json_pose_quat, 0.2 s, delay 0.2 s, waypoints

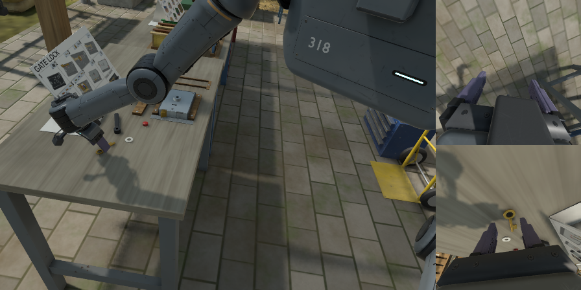R 170 -699 41, -38 -5 -92, 15 -99 -1, 50. L 440 253 179, 18 0 -98, 0 -100 0, 94. Base. Camera 547 102 761, -61 -46 -64, -66 74 10
{"right": {"position": [0.170, -0.699, 0.041], "rotation": [0.012, 0.978, 0.073, -0.194], "gripper": 0.050}, "left": {"position": [0.440, 0.253, 0.179], "rotation": [0.001, 0.996, 0.000, 0.088], "gripper": 0.094}, "base": [0.000, 0.000, 0.000]}

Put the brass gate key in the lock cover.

{"right": {"position": [0.171, -0.700, 0.038], "rotation": [0.014, 0.979, 0.071, -0.191]}, "left": {"position": [0.440, 0.253, 0.178], "rotation": [0.000, 0.996, 0.000, 0.085]}}
